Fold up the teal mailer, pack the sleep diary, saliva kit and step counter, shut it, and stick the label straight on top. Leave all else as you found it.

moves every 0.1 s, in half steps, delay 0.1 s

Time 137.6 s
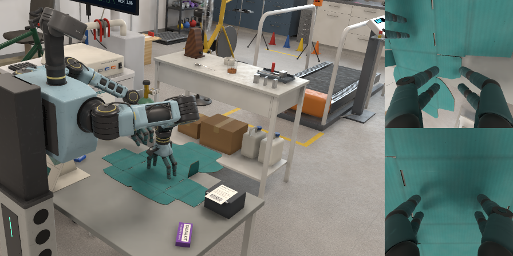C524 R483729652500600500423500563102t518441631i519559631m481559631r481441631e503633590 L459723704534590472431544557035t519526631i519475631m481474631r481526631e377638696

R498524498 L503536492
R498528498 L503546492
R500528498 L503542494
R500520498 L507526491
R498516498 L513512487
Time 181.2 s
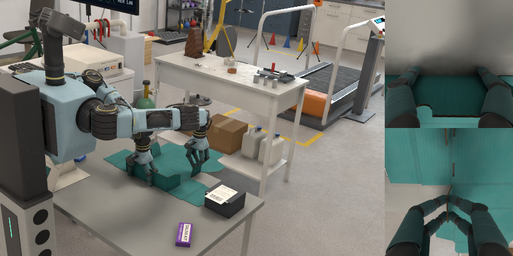C524 R521720655500600500421500562006t519486628i519509629m481506630r481493631e505638585 L464734643502600501421501562105t519561631i519439632m481438631r481564630e404644675

Rt500486500i500507500
Rt500490503i500510502
Ri500511502
hold
hold
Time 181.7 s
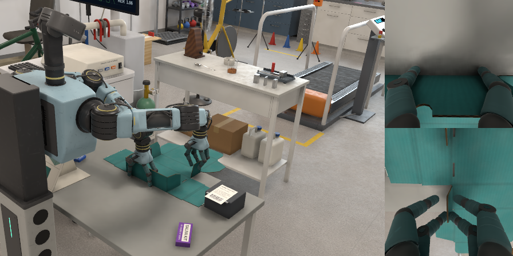C524 R521720655500600500421500562028t519475629i519519631m481506630r481493631e505638585 L464734643502600501421501562105t519561631i519439632m481438631r481564630e404644675

hold
R493498493
R487494485
R480490476
R475490466
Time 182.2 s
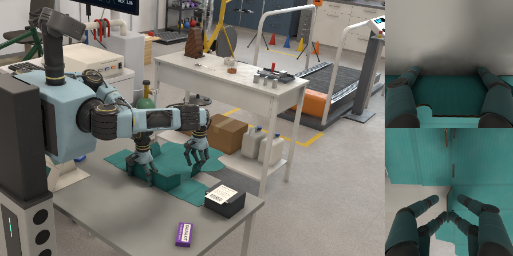C524 R520719654500600501421500562031t519475630i519522631m481506630r481493631e506637583 L464734643502600501421501562105t519561631i519439632m481438631r481564630e404644675

R468492456
R462494451
R457502445e514486455
R455512442e512490455
R455522442e511496459
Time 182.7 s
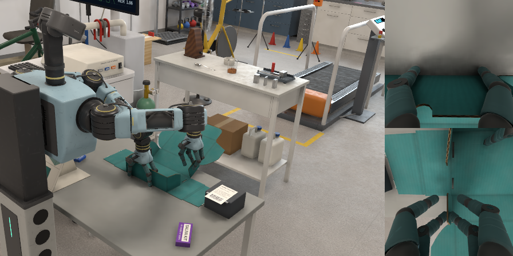C524 R513717644501600502421500562031t519475630i519523631m481505630r481493631e510633572 L464734643502600501421501562105t519561631i519439632m481438631r481564630e404644675

R457530443e509504463
R462536449e506506471
R468538456
R475536466
R482530475
